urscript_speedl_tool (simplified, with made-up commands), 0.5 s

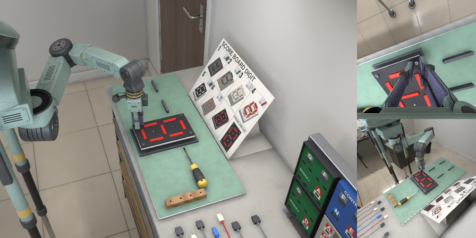R -158 1049 1131, 0 100 0, 1 0 100, 14. Base. Camera 1115, 0 67 74, 100 0 0

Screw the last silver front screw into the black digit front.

speedl(in_tool([0.002, 0.005, -0.001, 0.00, 0.00, -1.08]), a=5)
rq_move(224)
set_base([0.000, 0.000, 0.000])
